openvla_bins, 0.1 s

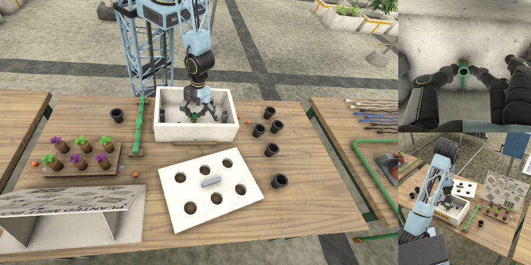R -19 -89 876, -8 58 81, 99 -2 11, 18, tips 0 -24 175, 30 95 176, 0 17 177, -30 99 175. Camera 716, 12 -58 -81

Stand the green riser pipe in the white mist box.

128 128 128 128 128 128 6 128 125 130 128 128 128 128 132 130 128 128 128
